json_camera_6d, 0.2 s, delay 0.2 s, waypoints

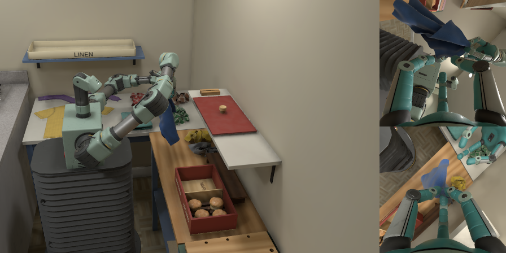R -122 -155 1922, -11 63 77, 84 -35 41, 0, tips 0 -11 145, 3 2 145, -7 7 144. L -159 -154 2064, 5 57 -82, 82 -50 -30, 38, tips 0 27 147, 23 -14 147, -23 -13 147. Base. Camera 1156, 4 -87 -49
{"right": {"position": [-0.122, -0.155, 1.922], "rotation": [-0.530, -0.691, 0.492, 0.841, -0.354, 0.409], "gripper": 0.000, "thumb": [0.000, -0.011, 0.145], "index": [0.003, 0.002, 0.145], "middle": [-0.007, 0.007, 0.144]}, "left": {"position": [-0.159, -0.154, 2.064], "rotation": [0.575, 0.657, 0.488, 0.817, -0.496, -0.295], "gripper": 0.038, "thumb": [0.000, 0.027, 0.147], "index": [0.023, -0.014, 0.147], "middle": [-0.023, -0.013, 0.147]}, "base": [0.000, 0.000, 0.000]}

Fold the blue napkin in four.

{"right": {"position": [-0.122, -0.155, 1.922], "rotation": [-0.526, -0.695, 0.490, 0.843, -0.352, 0.406], "gripper": 0.013, "thumb": [0.000, 0.007, 0.135], "index": [-0.020, -0.011, 0.125], "middle": [0.012, -0.007, 0.128]}, "left": {"position": [-0.161, -0.129, 2.029], "rotation": [0.590, 0.639, 0.493, 0.803, -0.527, -0.278], "gripper": 0.038, "thumb": [0.000, 0.027, 0.147], "index": [0.023, -0.014, 0.147], "middle": [-0.023, -0.013, 0.147]}, "base": [0.000, 0.000, 0.001]}
